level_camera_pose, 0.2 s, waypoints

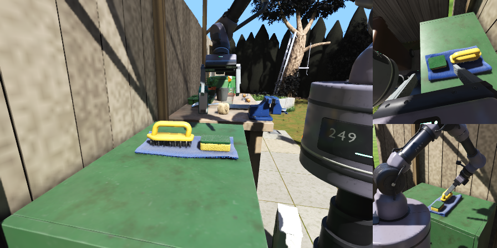R 118 66 677, -8 82 -56, -99 0 14, 110. Camera 251, 0 26 96, 100 1 0
R529517419492582444401500514110

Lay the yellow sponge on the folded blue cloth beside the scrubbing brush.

done
